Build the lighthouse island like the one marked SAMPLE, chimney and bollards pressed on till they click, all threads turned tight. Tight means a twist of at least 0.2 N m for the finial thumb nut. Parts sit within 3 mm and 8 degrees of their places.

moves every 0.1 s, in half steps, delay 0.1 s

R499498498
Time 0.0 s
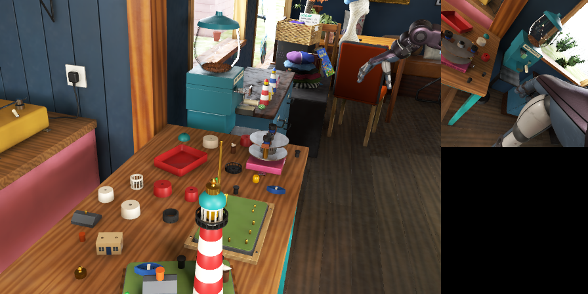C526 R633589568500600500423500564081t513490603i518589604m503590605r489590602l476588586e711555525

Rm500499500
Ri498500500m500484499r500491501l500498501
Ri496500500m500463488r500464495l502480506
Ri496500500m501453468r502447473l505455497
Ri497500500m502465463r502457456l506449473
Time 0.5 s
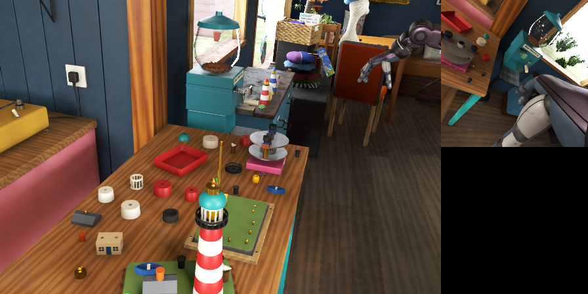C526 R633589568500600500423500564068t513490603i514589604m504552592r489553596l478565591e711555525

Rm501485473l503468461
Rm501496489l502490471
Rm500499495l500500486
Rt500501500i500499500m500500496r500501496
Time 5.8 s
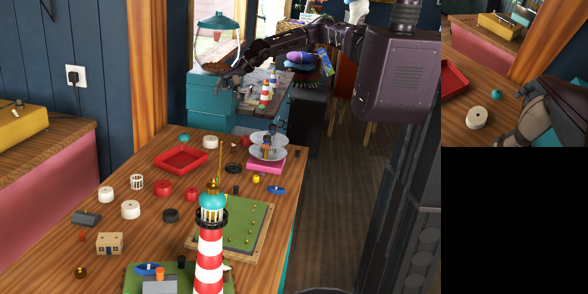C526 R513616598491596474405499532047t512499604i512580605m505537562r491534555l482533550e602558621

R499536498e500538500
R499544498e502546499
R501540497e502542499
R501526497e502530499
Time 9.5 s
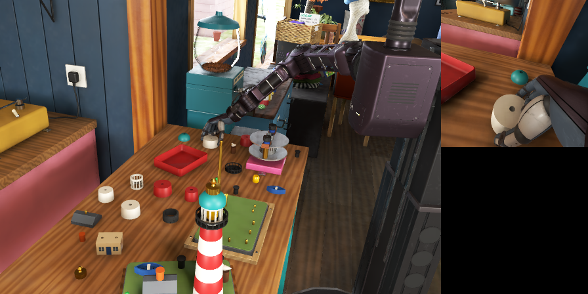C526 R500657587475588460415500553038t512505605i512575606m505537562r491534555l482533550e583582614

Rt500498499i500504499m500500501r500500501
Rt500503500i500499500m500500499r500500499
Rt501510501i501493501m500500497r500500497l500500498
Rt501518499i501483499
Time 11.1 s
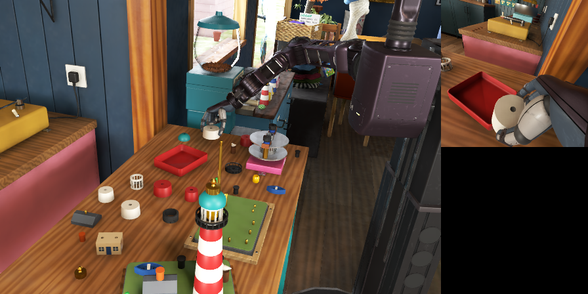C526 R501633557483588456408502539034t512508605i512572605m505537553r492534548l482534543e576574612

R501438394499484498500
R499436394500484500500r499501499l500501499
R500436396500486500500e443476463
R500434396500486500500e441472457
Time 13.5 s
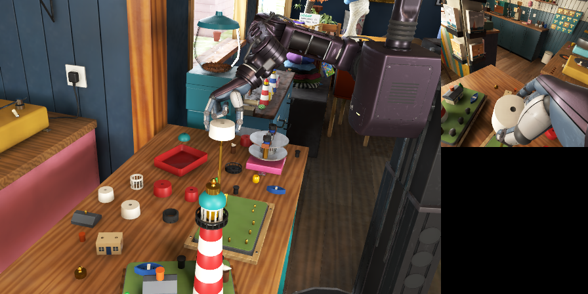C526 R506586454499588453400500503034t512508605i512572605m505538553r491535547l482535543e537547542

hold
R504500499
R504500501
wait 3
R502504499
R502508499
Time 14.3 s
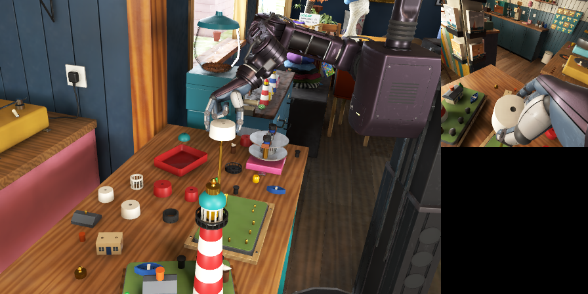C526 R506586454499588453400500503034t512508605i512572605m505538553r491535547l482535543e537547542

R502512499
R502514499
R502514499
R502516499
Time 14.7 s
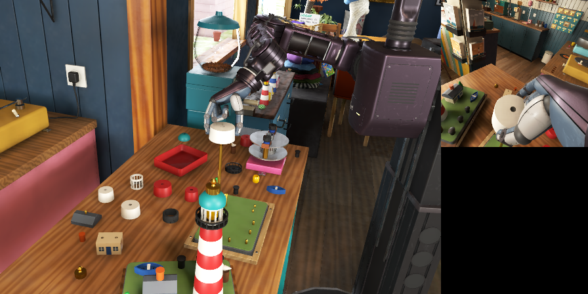C526 R506589454499588453400500503034t512508605i512572605m505538553r491535547l482535543e536549542

R502526499
R501542497
R501564497e494534496
R502582499e494542496
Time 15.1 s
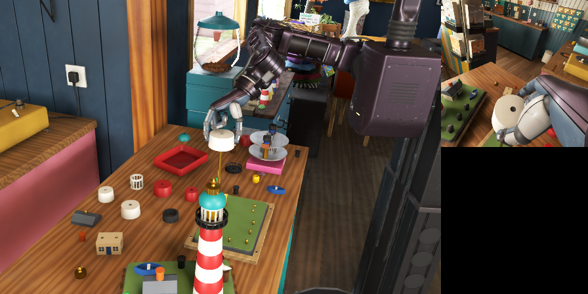C526 R506596454499588453400500503034t512508605i512572605m505538553r491535547l482535543e535554542

R504590499
R504590499
R502588499501500502500
R502590499t500514499i502485499r500501500e500558489
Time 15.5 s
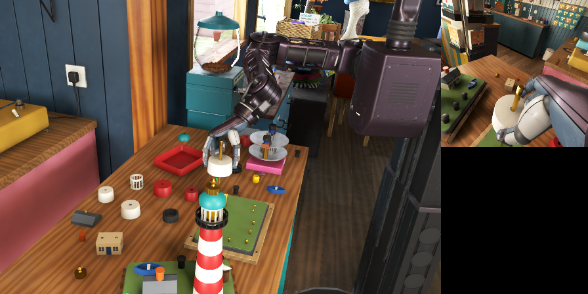C526 R506611454499588453400500503034t512508605i512572605m505538553r491535547l482535543e535562541

R502590499e503556490
R502588499e505556490
R502590499e507560491
R502588499e510558492
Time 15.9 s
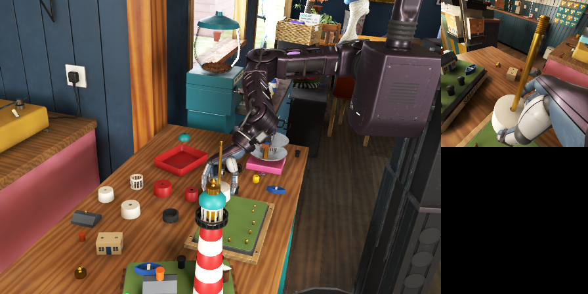C526 R506632454498588453400499502034t511508605i513572606m505538553r491536547l482535542e536577539

R502584499e512554492
R502574499e516562490
R504554499e516556497
R502534499t501511499i500489499e513540500
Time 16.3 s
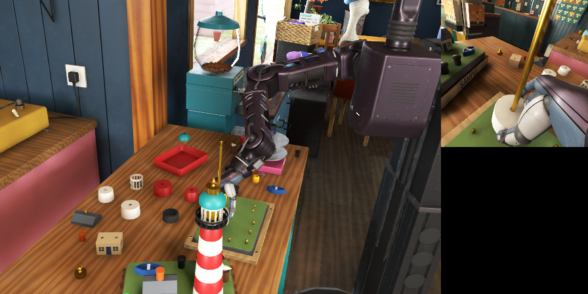C526 R506647454498588453400499502034t511508605i513572606m505538553r491536547l482535542e537586538

R502516499t501504500i500496500
Rt500499500i500501500
R502500499500502500500t500497500i501503500
R503496501t500495500i501505500
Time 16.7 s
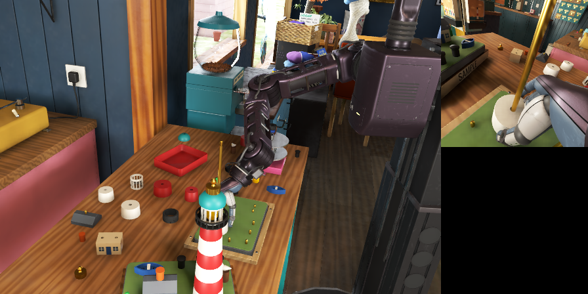C526 R506651454498588453400499503036t512507605i513574605m505538553r491536547l482535542e539591538

R503482508500500500500t501493500i500506500m500499504r500500501l500499503
R500464519502496499500t501505500i499494500m500499510r500498508l500498508
R496450537504486501500t501511500i499488500
R491442552509476501500t500510500
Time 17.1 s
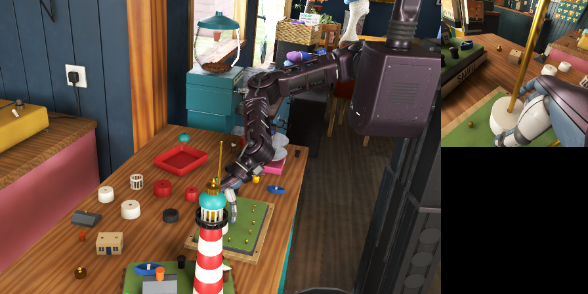C526 R506648456499589454400500502041t512503605i513577606m505536557r492535550l482534546e538589540

R488446563513468502500t500509500i499490500e486428562
R487456566515466501500t500501500i500495500e491424560
R487464566515464501500t500501500i500496500e498424560
R489468565514462504500t500503500e504432554
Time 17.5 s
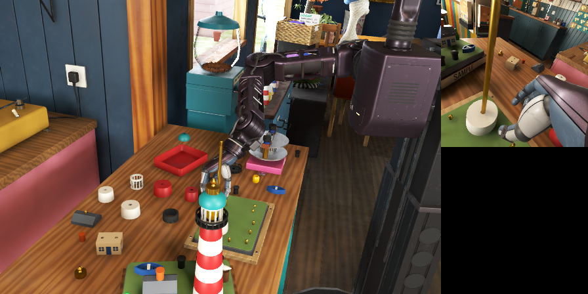C526 R504638468506592461401499483023t512514605i512563606m505537562r492534555l482533550e536576552

R489472567514462504500t500502499i500496499e506434549
R490476569515462506500t501508498i501491498m500500498r500500499l501500498
R493480570515464506500t500502500i499500500m501500500r500500501l501500500
R493480572515462507500i500503501m500500501r500500501
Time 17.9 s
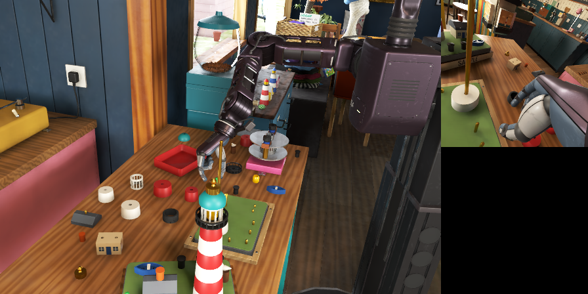C526 R501632484512596474411499455015t513519604i513557604m505537561r492534555l482533550e537560565

R496482573513462508500m500500501r500500501e518456540
R497484575511462509500t500499500e522480552
R500486574511464509500e523494555
R501488576512462511500
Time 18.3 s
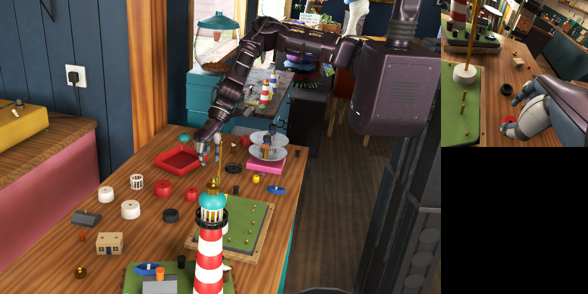C526 R500629500512598485425499434019t513518604i513561606m505536562r492534556l482533550e541554574

R505492575512462511500
R507496576512462511500
R509496575511462513500
R510498577509462514500
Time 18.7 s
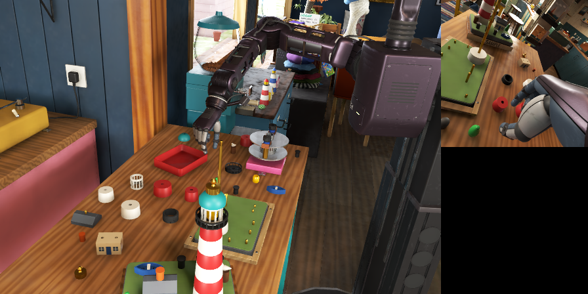C526 R500628514508600494441500419019t513517604i513561606m505536562r492534556l482533550e546557584

R512500576509462514500
R513502574509462514500
R517504573507462514500e538520544
R519506572505462515500e540520543
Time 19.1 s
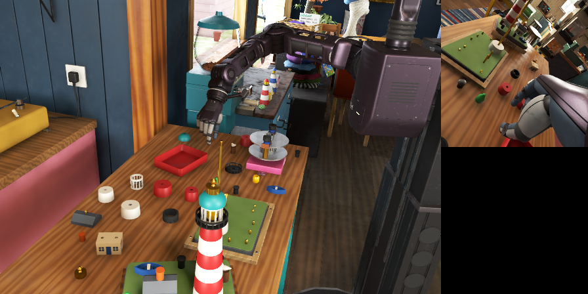C526 R501628530499600501464500407019t513517604i513561606m505536562r492534556l482533550e553563595

R520506571503462516500e539518539
R522508571503462516500
R524508568503462516500
R527510565503462514500
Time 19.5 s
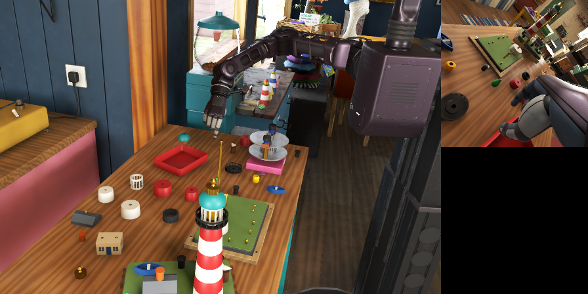C526 R505629546486599501492500400019t513517604i513561606m505536562r492534556l482533550e564567605

R528512562501464515500
R528512562499464515500
R529514560497464516500
R530514557497462516500
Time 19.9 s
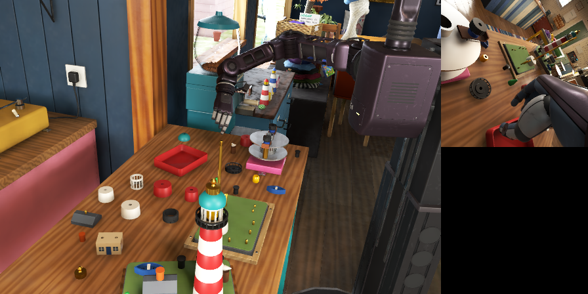C526 R509631558477597497514500401019t513517604i513561606m505536562r492534556l482533550e570570609

R534516556497462516500
R535516553496462514500
R535518551494464515500
R533518548492464513500e525502510
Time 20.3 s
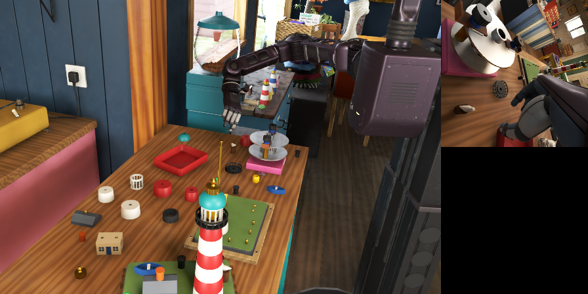C526 R516634569469594487540500408019t513517604i513561606m505536562r492534556l482533550e577573613

R535518545492464513500e515498507
R533516541493466511500
R528514533494470508500
R524512526494476508500
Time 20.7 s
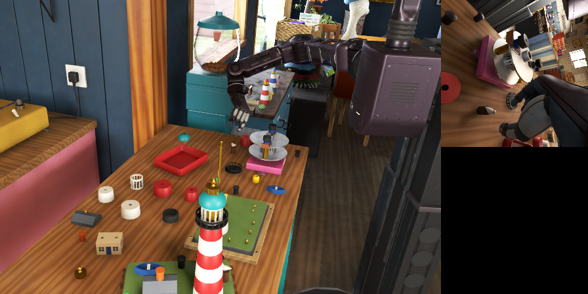C526 R522638578466590474561500420019t513517604i513561606m505536562r492534556l482533550e581573615

R513506514
hold
hold
hold
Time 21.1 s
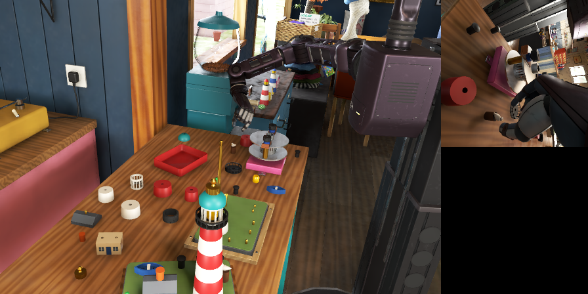C526 R525640582465588467569500427019t513517604i513561606m505536562r492534556l482533550e582574615

R501500497
R501502496
R500516487500498500500
R498532475
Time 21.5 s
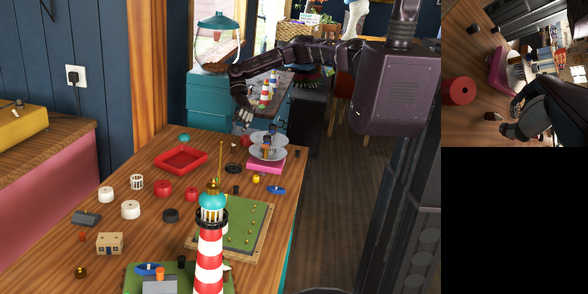C526 R525640582465588468569500427019t513517604i513561606m505536562r492534556l482533550e582574615

R498546469500498500500
R495550468500498500500
R491548474
R488544477
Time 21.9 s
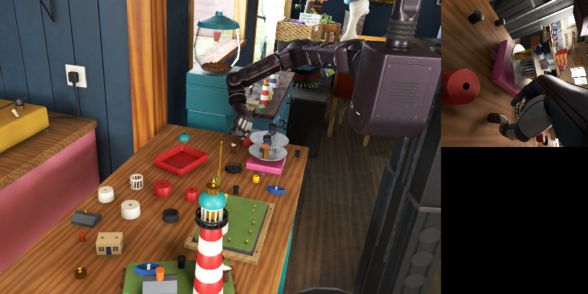C526 R524648577466588467570500428019t513517604i513561606m505536562r492534556l482533550e579578613

R485538482
R487532486e475514483
R492522490
hold
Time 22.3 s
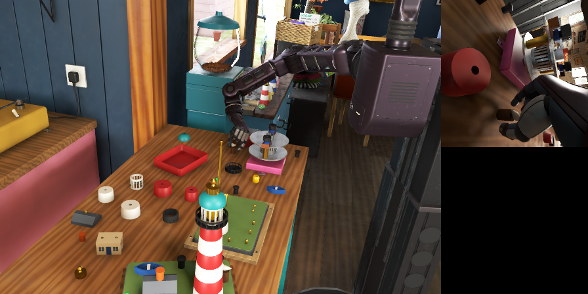C526 R521657573466588467570500429019t513517604i513561606m505536562r492534556l482533550e573583609

hold
Rt500505500i500494500
hold
Rt500505500i500494499
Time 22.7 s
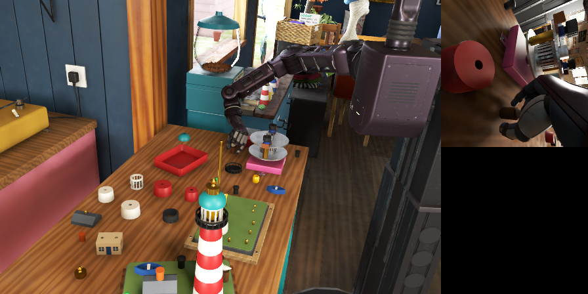C526 R521657573466588467570500428015t513520604i513559606m505536562r492534556l482533550e573583609

Rt500504500i500494500
Rt500504500i500495500
Ri500495500
Rt500499500
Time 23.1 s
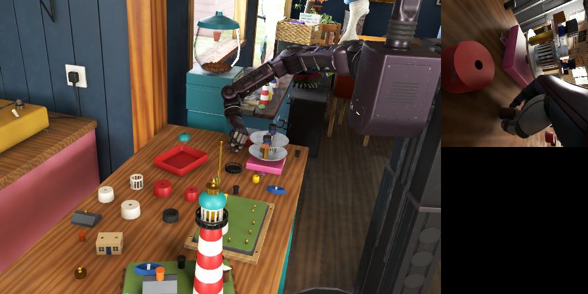C526 R521657573466588467570500428008t513524604i513552606m505536562r492534556l482533550e573583609

Rt500505499i501494498m500500499r500500499l500500499
Rt501510497i502490496m500500497r500500497l500500498
Rt501514496i502488496
R502496499t501514496m500500497l501500498
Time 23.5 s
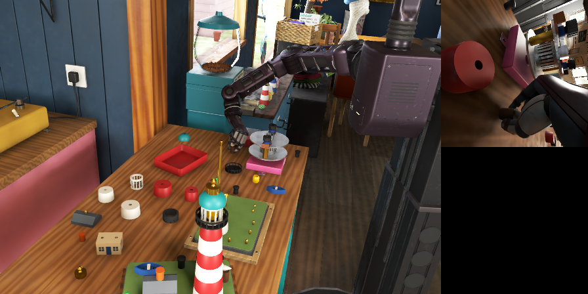C526 R521657573466588467570500428007t513524604i514550605m505537561r492534555l482533549e573583609

R502478499t501514496i501488496m500500497r500500498l501500498
R502454499500502500500i502487495r500500498
R501430502500514500500t502514496m500500497r500500498l500500498
R499416504500526500500r500500498l500500498
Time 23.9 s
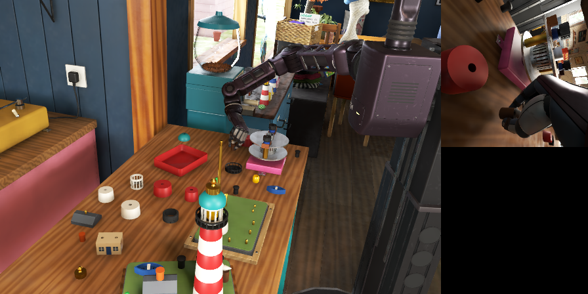C526 R521653573466588467570500428005t512525604i513550605m505537558r492534552l483533547e574581610

R501420504500534500500t502515495i502487495m500500497r500500498
R500432500500538500500r500500498l500500498
R501444496501540502500
R501452491503540501500m500501498r500501498l500501499
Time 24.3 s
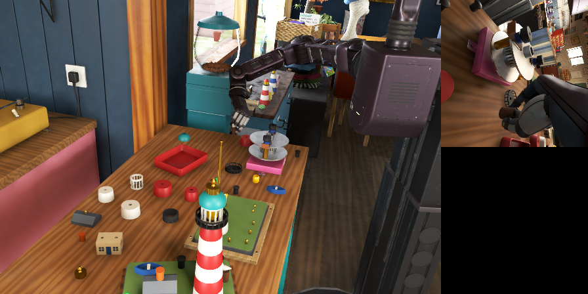C526 R521637574459588477550500413005t513526604i513550605m506537554r492534549l482533545e586573617

R502458489502538499500
R502464487502538499500
R502470482501538502500
R503474478501538502500r500501499l500501499
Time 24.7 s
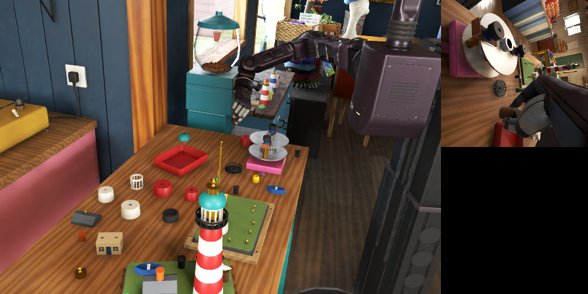C526 R521630573455588489528502404006t513526604i513550605m506538553r492535548l482534544e592570619

R502476476502540499500
R503478473502540499500
R503482472502538499500
R503486467502538499500
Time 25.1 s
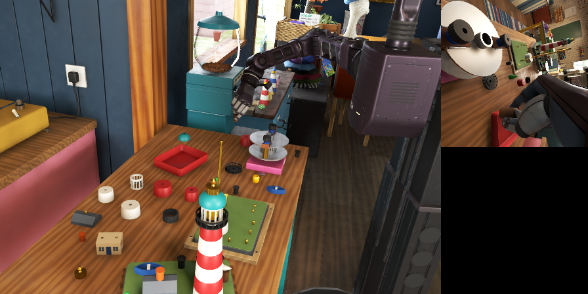C526 R521625570453588503501504400006t513526604i513550605m506538553r492535547l482535543e596569620

R503488465504538499500e492492501
R504490463504540499500e484494497
R503492461504540499500e475496494
R505496458504540499500e465502491
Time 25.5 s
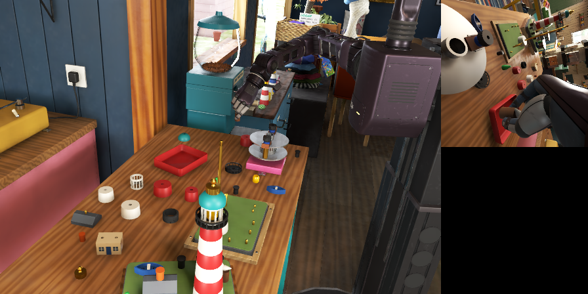C526 R522622564456588517475506403006t513526604i513550605m506538553r492535547l482535543e595567620

R504498456504540499500e452504485
R503500454504540499500e442508480
R503500453504540499500e432504475
R503502453504538499500e428508470
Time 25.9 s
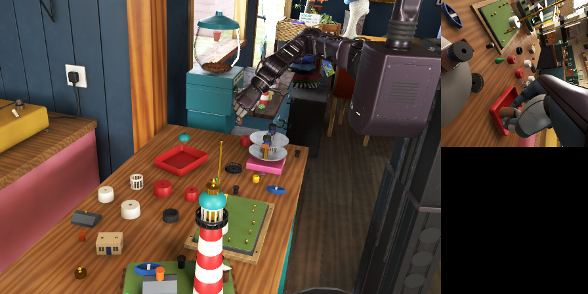C526 R523622555465588532447509416006t513526604i513550605m506538553r492535547l482535543e582568616

R503502459502532499500
R503502467502524499500
R502502482500514500500
R501500491
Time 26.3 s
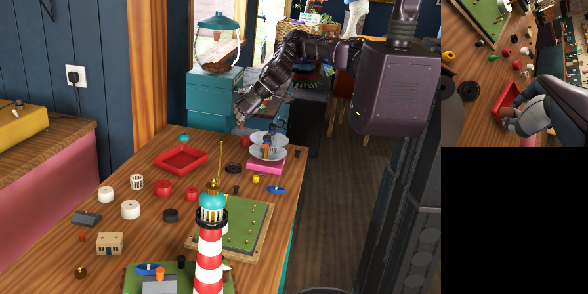C526 R524622548472588539432511427006t513526604i513550605m506538553r492535547l482535543e573570611

hold
hold
hold
hold
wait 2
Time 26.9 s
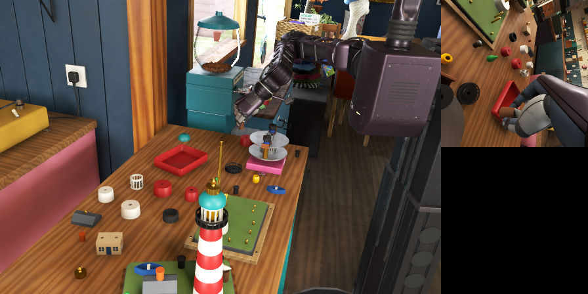C526 R524623547473588540430511429006t513526604i513550605m506538553r492535547l482535543e571570610

R499500498
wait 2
R501500497
hold
B499502500
B497508500
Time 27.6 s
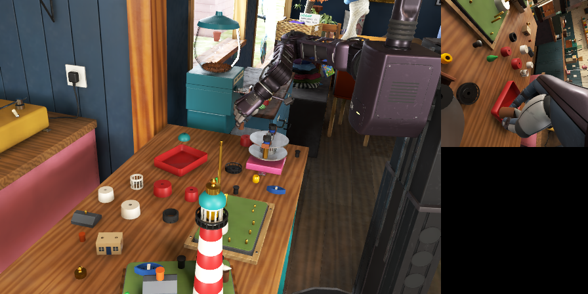C526 R524623547473588540430511429006t513526604i513550605m506538553r492535547l482535543e571570610

R502498495502500499500 B494517500
B490526500
B487534500
B484541500
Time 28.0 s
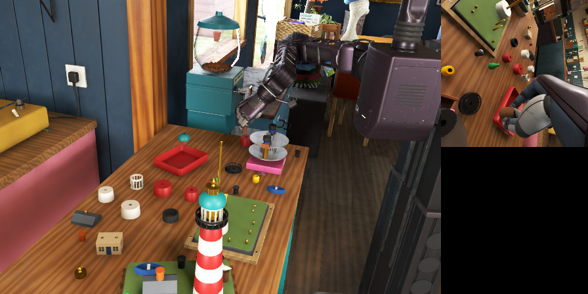C526 R527623536473588540431511429006t513526604i513550605m506538553r492535547l482535543e574570599

B482548499
R502500499 B480553499
B478558500
B477561500
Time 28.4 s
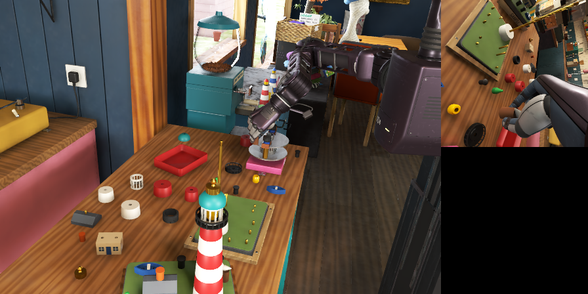C526 R534623517473588540430511429006t513526604i513550605m506538553r492535547l482535543e580570582

B476564500
B476564500
B476564500
B477562499
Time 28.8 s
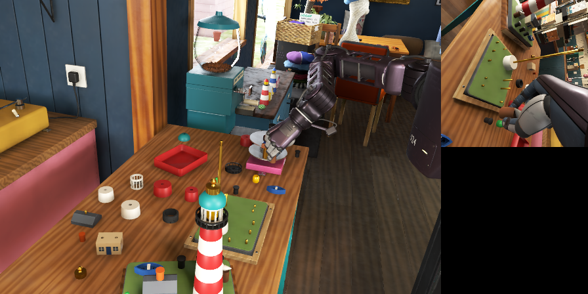C526 R544623489473587540430511429006t513526604i513550605m506538553r492535547l482535543e590570555

B478559499
B479555500
B481550500
B483544500
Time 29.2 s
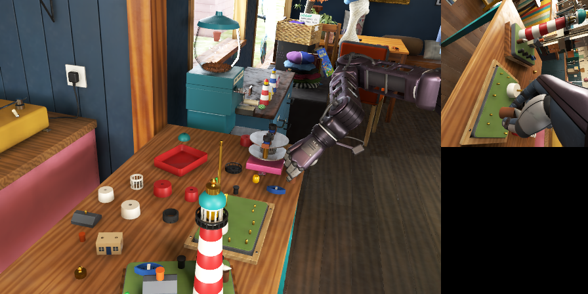C526 R553623463473587540430511429006t513526604i513550605m506538553r492535547l482535543e599570529

B486537500
B489530500
B492521499
B495512500
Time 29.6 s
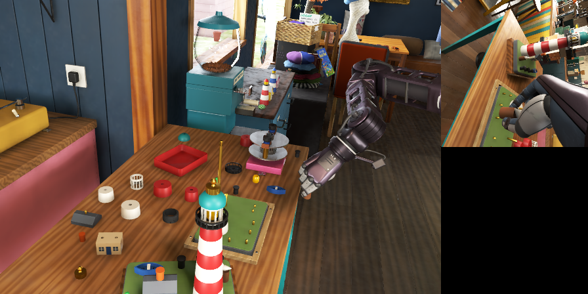C526 R558623448473587541430511429006t513526604i513550605m506538553r492535547l482535543e605570512

hold
hold
hold
hold
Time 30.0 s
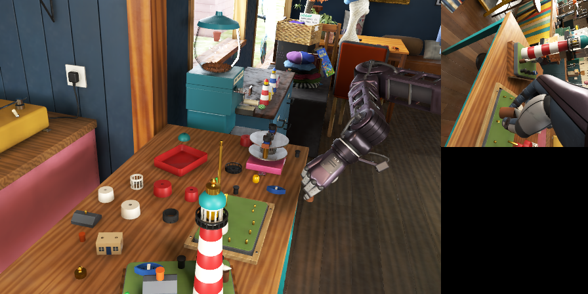C526 R559623446473588540430511429006t513526604i513550605m506538553r492535547l482535543e606570508

R502498493500500500500
hold
hold
hold
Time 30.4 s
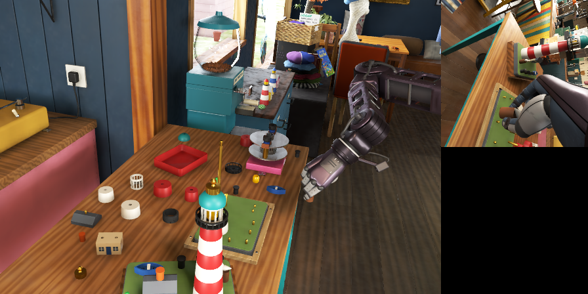C526 R559623446473588540430511429006t513526604i513550605m506538553r492535547l482535543e606570508

R493506492500508500500
R485512486500516500500
R473520478502526499500e450508466
R464526475502534499500e437502452
